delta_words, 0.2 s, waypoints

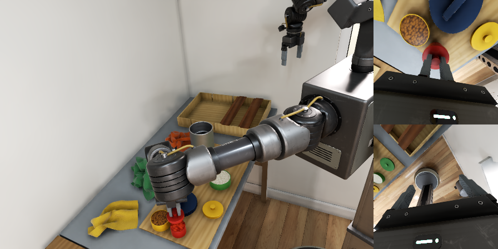R 449 535 1312, 0 100 0, 78 0 62, 110. L -146 849 706, 0 100 0, 100 0 7, 20. Base. Camera 961, -6 54 84, 99 12 0

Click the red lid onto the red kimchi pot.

R right 0 L right 1 down 13 near 7 tipaway 0 close 20 B500500500
